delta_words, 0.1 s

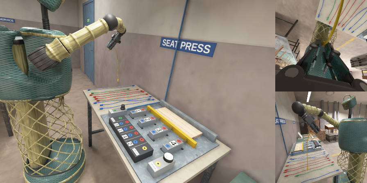R -284 145 1522, -48 79 -37, 62 0 -79, 14. Base. Camera 649, 5 38 92, 99 -12 0

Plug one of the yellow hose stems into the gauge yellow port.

R right 2 up 16 near 2 ccw 2 close 14 B500500500
